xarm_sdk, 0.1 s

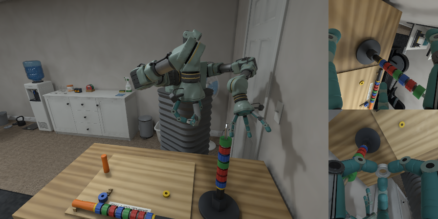R 487 -496 414, 0 1 -100, -91 41 0, 21, tips 0 -19 132, 15 8 132, -17 8 132. L 583 -202 296, 52 -36 -78, 84 2 55, 142, tips 0 82 147, 71 -41 147, -71 -41 147. Base. Camera 841 -910 671, -72 60 -35, 65 76 -4
right.set_servo_cartesian([487.2, -496.5, 414.0, 180.0, 0.4, -113.9])
right.set_gripper_position(124)
right.move_thumb(0.0, -19.2, 132.0)
right.move_index(15.3, 8.1, 131.9)
right.move_middle(-16.6, 8.2, 131.8)
left.set_servo_cartesian([582.9, -201.9, 295.6, 144.8, 18.3, 78.8])
left.set_gripper_position(850)
left.move_thumb(0.0, 82.0, 146.6)
left.move_index(71.1, -41.0, 146.5)
left.move_middle(-71.0, -41.1, 146.6)
base.move(0.0, 0.0, 0.0)

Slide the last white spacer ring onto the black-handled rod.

right.set_servo_cartesian([539.9, -447.8, 437.4, 180.5, 0.5, -117.7])
right.set_gripper_position(36)
right.move_thumb(0.0, -16.5, 130.4)
right.move_index(10.8, 6.3, 129.1)
right.move_middle(-12.2, 5.6, 129.6)
left.set_servo_cartesian([582.8, -201.8, 296.1, 144.7, 18.3, 78.8])
left.move_middle(-71.1, -41.1, 146.5)
base.move(0.1, -0.1, 0.0)
